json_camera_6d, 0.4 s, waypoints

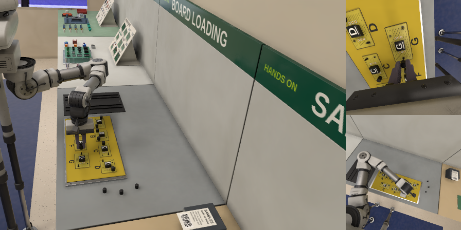R -397 132 1389, -9 87 48, -95 7 -30, 14. Base. Camera 1729, 9 -87 -48
{"arm": {"position": [-0.397, 0.132, 1.389], "rotation": [0.296, 0.486, -0.822, -0.951, 0.071, -0.301], "gripper": 0.014}, "base": [0.000, 0.000, 0.000]}

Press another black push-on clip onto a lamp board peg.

{"arm": {"position": [-0.399, 0.159, 1.403], "rotation": [0.293, 0.483, -0.825, -0.952, 0.073, -0.296], "gripper": 0.000}, "base": [0.000, 0.000, 0.000]}
